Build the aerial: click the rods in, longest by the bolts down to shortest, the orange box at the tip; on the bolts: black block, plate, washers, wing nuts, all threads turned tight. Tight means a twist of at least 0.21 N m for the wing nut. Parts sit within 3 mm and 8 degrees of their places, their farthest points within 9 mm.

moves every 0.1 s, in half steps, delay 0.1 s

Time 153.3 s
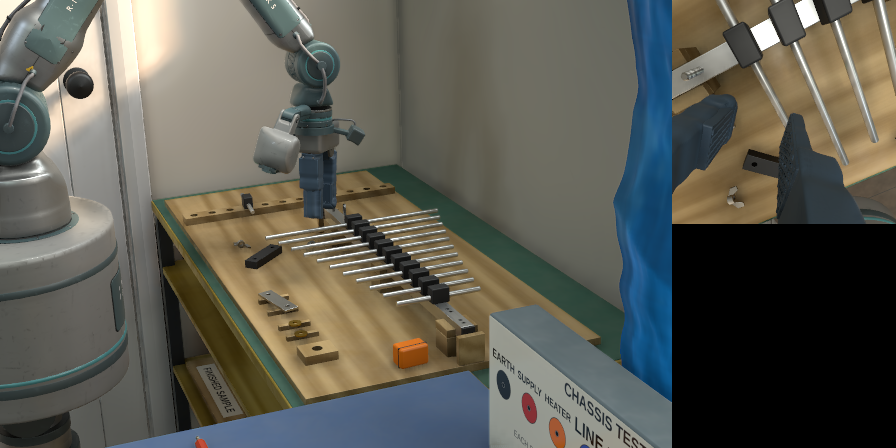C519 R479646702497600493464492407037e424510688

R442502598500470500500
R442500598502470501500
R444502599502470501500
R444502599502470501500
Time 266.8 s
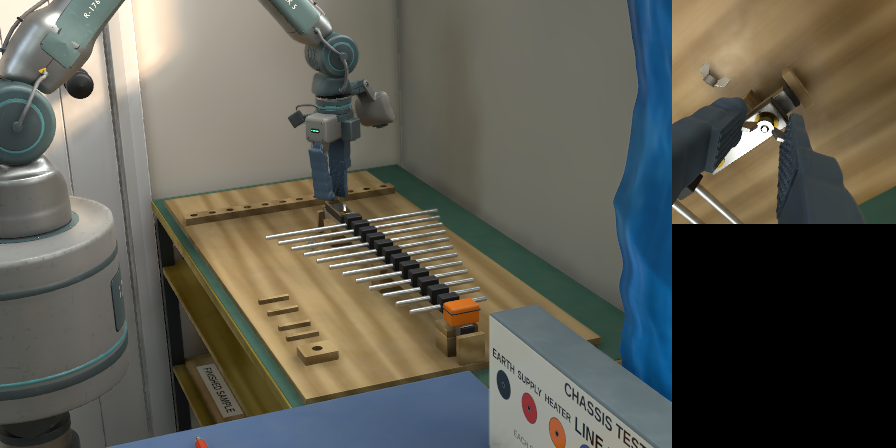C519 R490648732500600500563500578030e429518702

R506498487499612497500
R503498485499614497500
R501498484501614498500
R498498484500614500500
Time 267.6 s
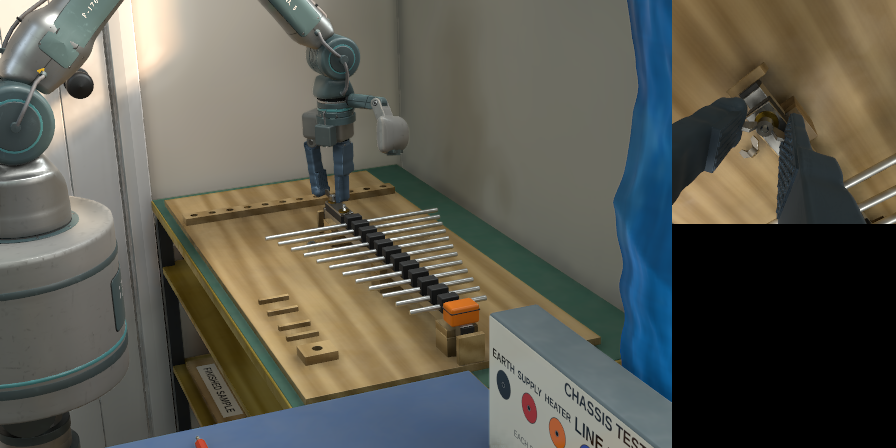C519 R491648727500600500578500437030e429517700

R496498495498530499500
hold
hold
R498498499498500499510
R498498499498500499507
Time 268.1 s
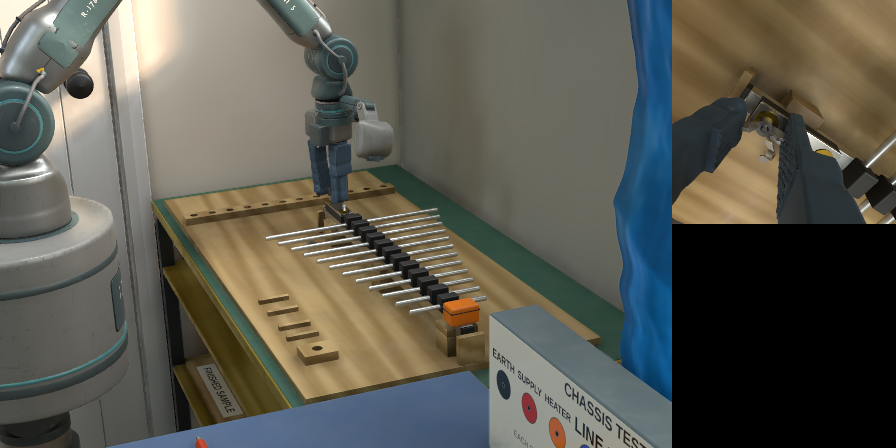C519 R490648726500600500562500422030e429517699

hold
hold
R498498499500492500500
R502498504500454500500
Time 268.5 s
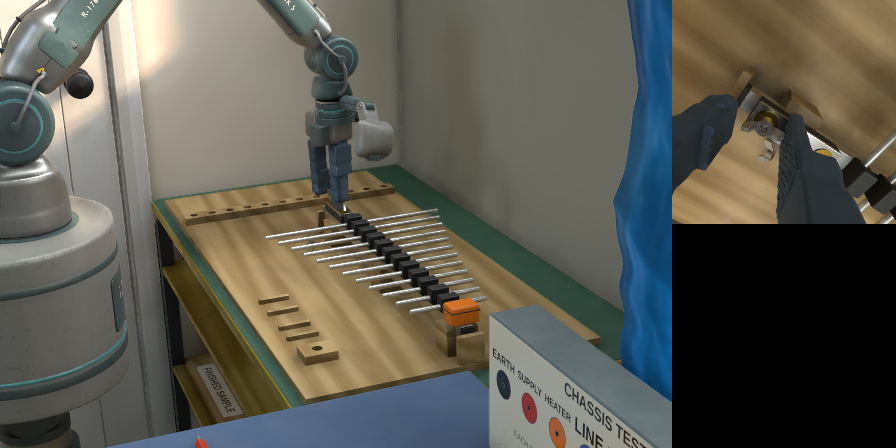C519 R491648726501600500562499422037e429517699

R507498507500414500500
R508498513500390500500
R506498513500384500500
R500496514500384500500
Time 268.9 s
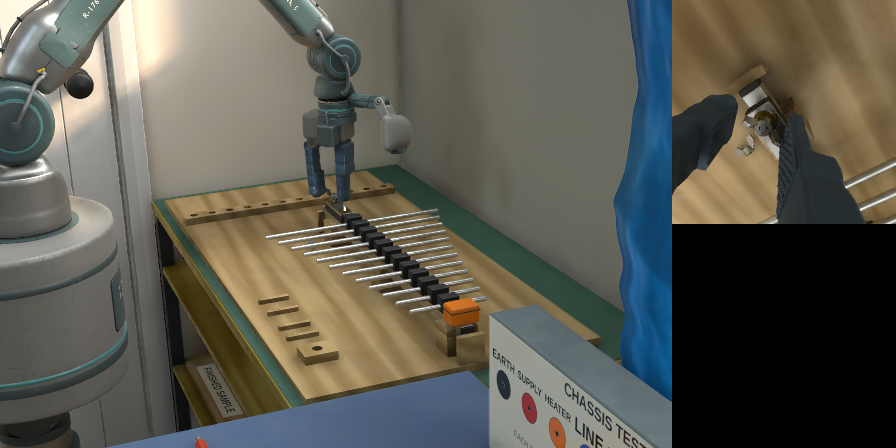C519 R492648728500600500592500460037e429518700

R497496515500384500500
R495498516500386500500
R491498513500386500500
R488498511500386500500
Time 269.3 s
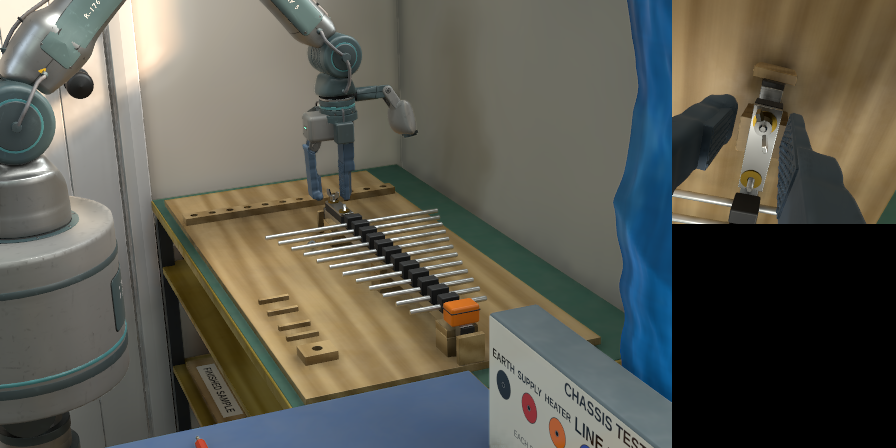C519 R492648731500600500592500538037e429518702

R486496507500384500500
R484498506500384500500
R483496503499384502500
R483498501499386502500
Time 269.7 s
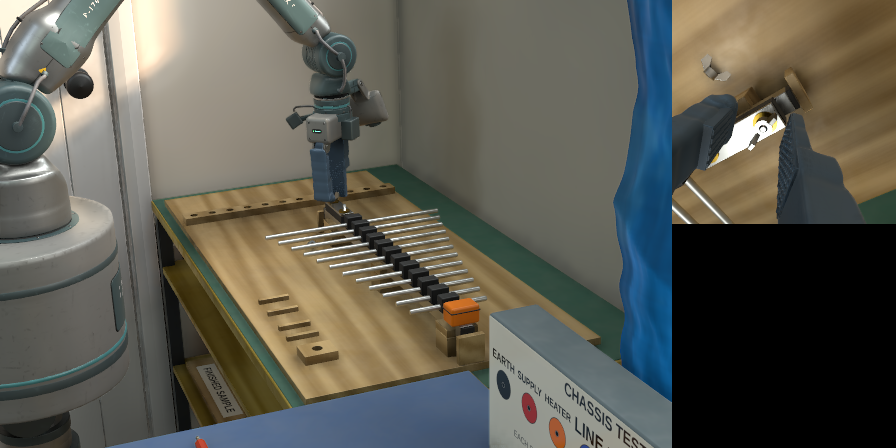C519 R490648733501600500537500593037e428518703

R483496496499386502500
R484498492502386501500
R488496489502392501484
R492498490500428500500
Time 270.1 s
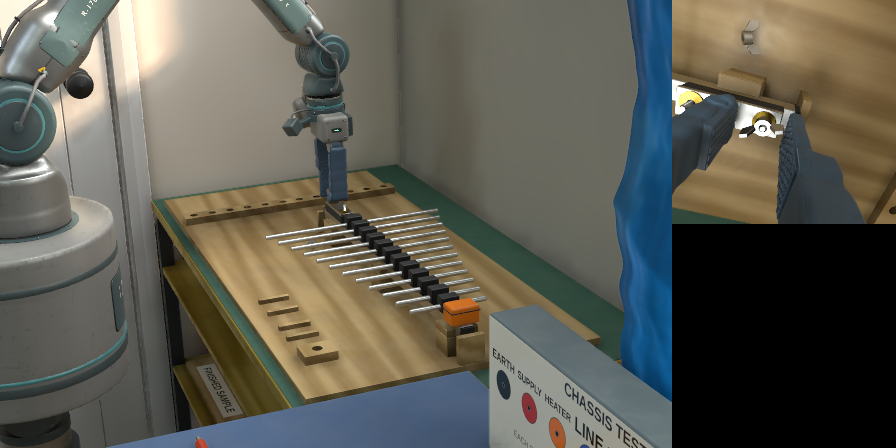C519 R487648733501600499468501595037e426516703

hold
hold
R498498499
hold
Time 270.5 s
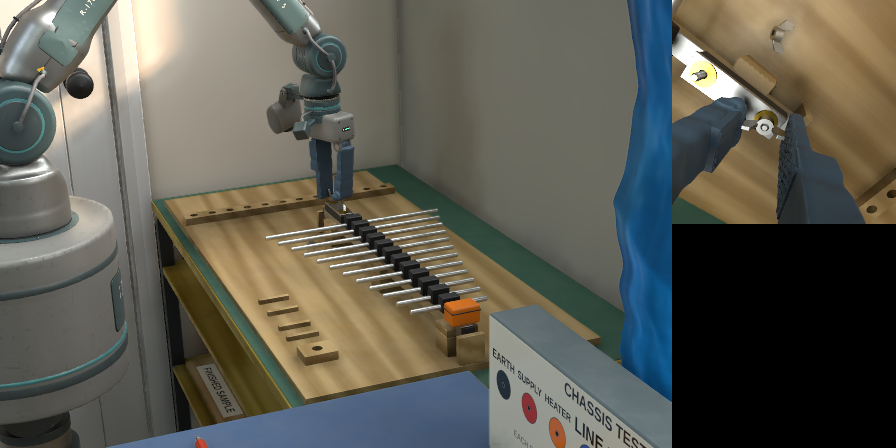C519 R486648732501600500432500574030e426516702

R498498499500508500500
R503498502500544500500
R507498504500586500500
R511498505500610500500
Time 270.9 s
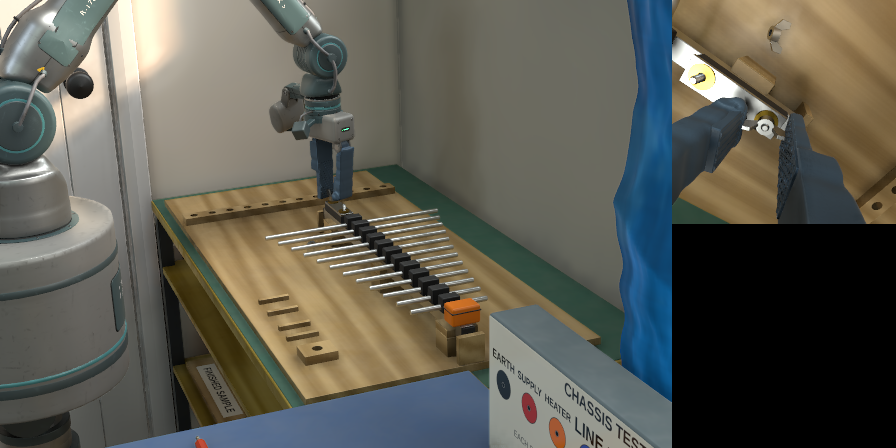C519 R486648732501600500436500576030e426516702

R512498503501614498500
R513498499501616498500
R512498496501616498500
R512498493501616498500
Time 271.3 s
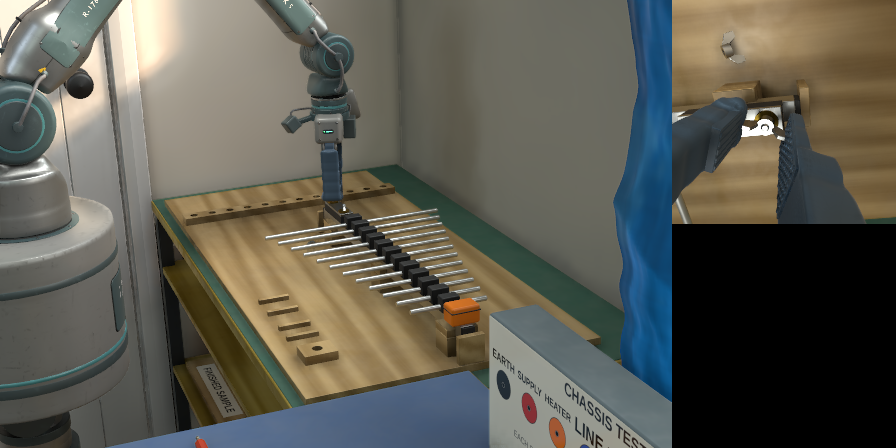C519 R489648733500600500514500599030e428518703

R510498492499614497500
R508498488499614497500
R506498487501616498500
R504498486501616498500
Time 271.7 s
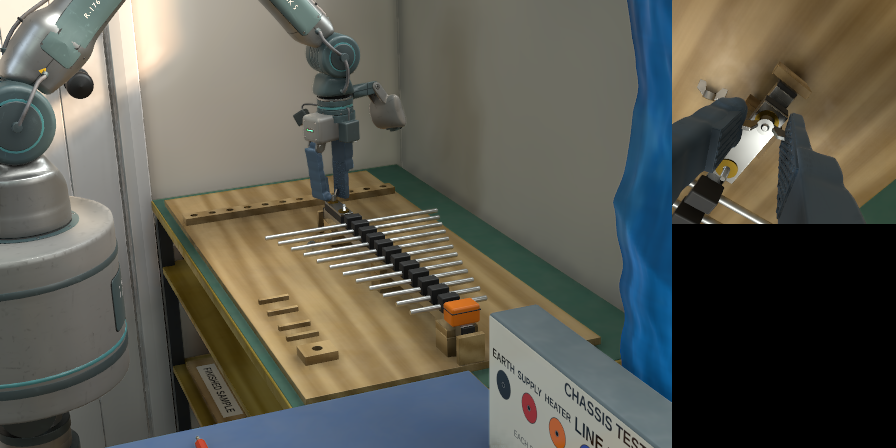C519 R491648731500600500581500559030e429518702

R502498487501616498500
R499498487498616499500
R497498486498616499500
R493498488499616497500
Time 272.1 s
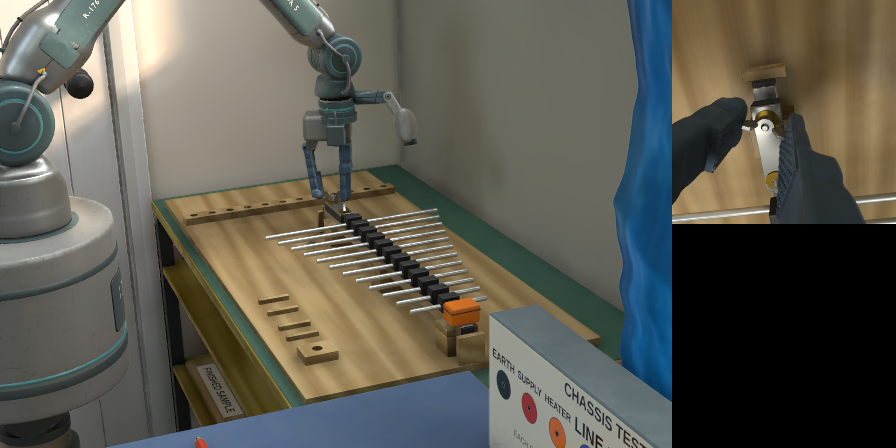C519 R492648729500600500600500492030e429518700

R492498490499608497500
R493498493499570497500
R497498498498530499500
hold
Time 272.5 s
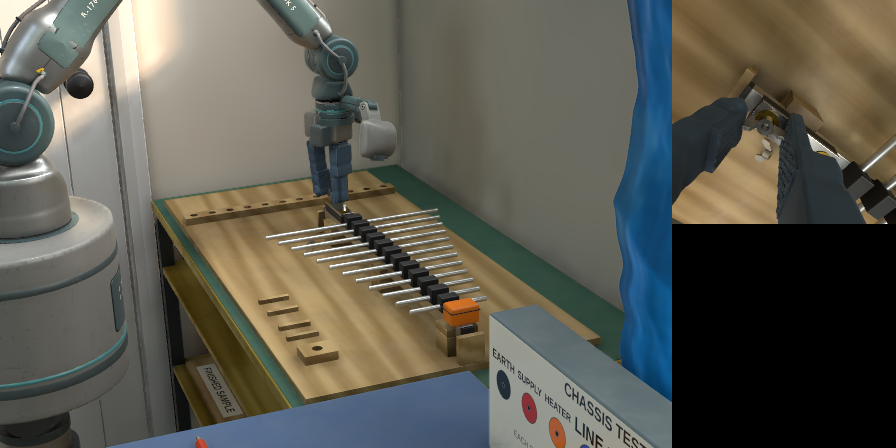C519 R490648726500600500564500424030e429517699

hold
R500498500498498499510
R500498500498498499507
hold
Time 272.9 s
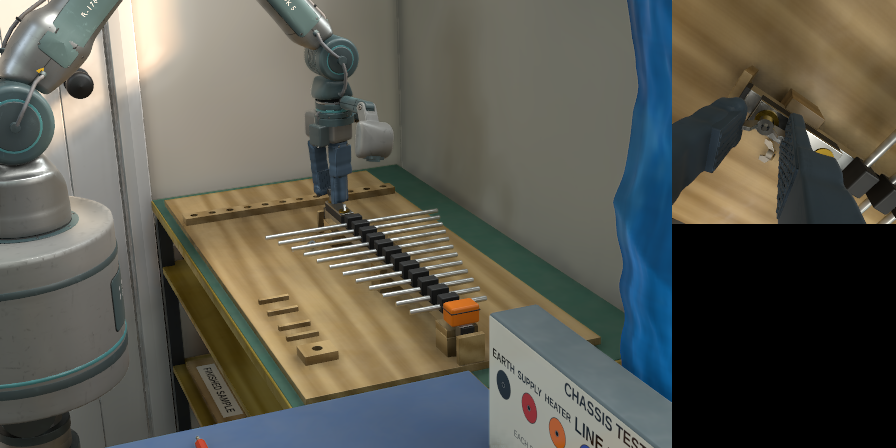C519 R490648726500600500562500422030e429517699

hold
R497498501501492498500
R502498504500456500500
R507498507500414500500
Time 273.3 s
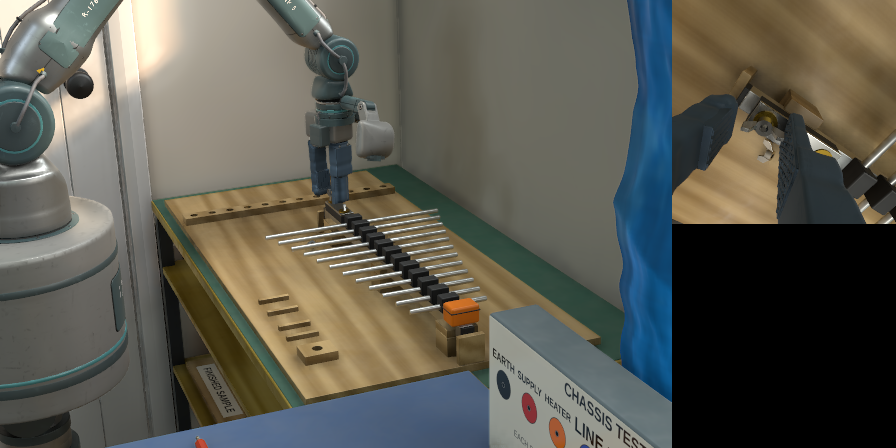C519 R491648726500600500564499423037e429517699

R508496513500388500500
R504496512500382500500
R500496514500384500500
R497498515500384500500
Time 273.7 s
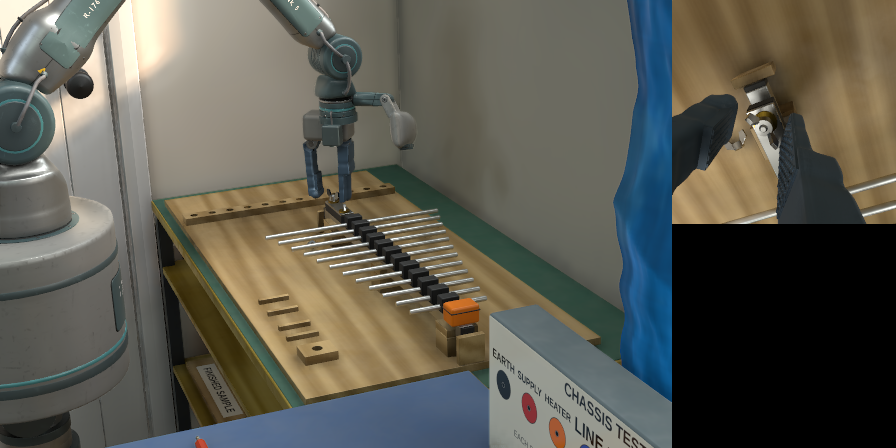C519 R492648728500600500595500470037e430518701

R495498516500384500500
R491498513500384500500
R488498511500384500500
R487498508500384500500
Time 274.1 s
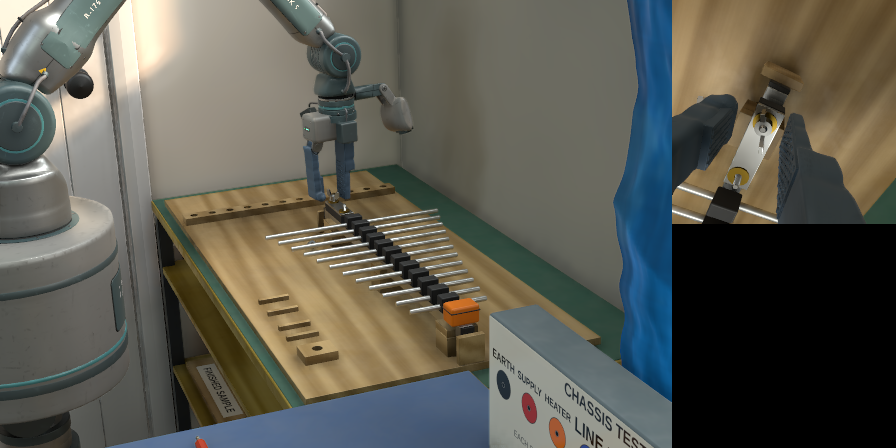C519 R491648732500600499582500557037e429518702

R484498506500384500500
R483496503499386502500
R483496501499386502500
R483496496501384503500
